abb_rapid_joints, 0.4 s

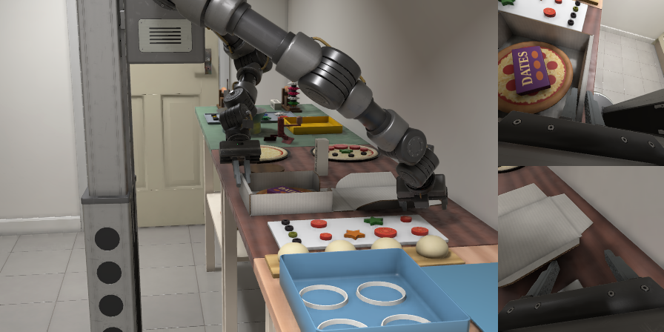R joints 59 20 -107 42 -8 26 54, 670 -147 29, 34 67 -66, 93 -35 13, 85. L joints 46 35 -123 118 6 -29 36, 232 35 48, 5 -72 -69, -100 -6 0, 15. Torso joints 933. Base. Camera 111 -1696 539, 8 97 -25, 100 -8 0
T_ROB_R: MoveAbsJ [59.1,19.9,-107.2,41.8,-8.1,26.2,53.8], vmax, fine, tool0;
T_ROB_R: g_MoveTo 85.0;
T_ROB_L: MoveAbsJ [46.2,34.5,-122.8,117.7,5.6,-28.5,36.1], vmax, fine, tool0;
T_ROB_L: g_MoveTo 14.9;
Set_torso [933.3];
Set_base [0.0,0.0,0.0];

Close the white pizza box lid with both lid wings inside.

T_ROB_R: MoveAbsJ [61.3,20.9,-107.3,46.2,-10.2,25.7,53.9], vmax, fine, tool0;
T_ROB_L: MoveAbsJ [46.2,34.4,-122.8,117.6,5.6,-28.4,36.2], vmax, fine, tool0;
T_ROB_L: g_MoveTo 10.4;
Set_base [-0.2,0.0,0.0];
